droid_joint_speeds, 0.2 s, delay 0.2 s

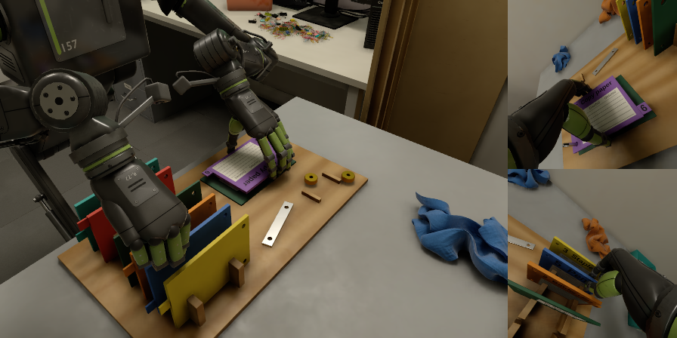R joints 84 46 -80 99 -123 73 -126, 576 -203 908, 0 0 -100, 100 1 0, 0, tips 15 37 125, 16 55 126, 7 44 74, -10 40 66, -22 39 60. L joints 44 27 -51 120 22 -99 57, 466 86 832, 3 -2 -100, -100 2 -3, 96, tips 18 12 123, 22 -104 123, 3 -103 124, -13 -112 119, -28 -110 99. Torso joints 339. Base. Camera 870 -370 1314, -51 58 -64, 75 66 -1

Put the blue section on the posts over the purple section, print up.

[0.00, 0.00, 0.00, 0.00, 0.00, 0.00, 0.00, 1.00, 0.000, 0.008, -0.004, 0.000, -0.006, -0.002, 0.000, 0.000, -0.008, 0.000, 0.000, -0.008, 0.001, 0.004, -0.006, -0.01, 0.00, 0.00, 0.00, -0.01, 0.01, 0.00, 0.10, 0.000, 0.000, 0.000, 0.000, 0.000, 0.000, 0.000, 0.000, 0.000, 0.000, 0.000, 0.000, 0.000, 0.000, 0.000, 0.000, 0.000, 0.000, 0.00]
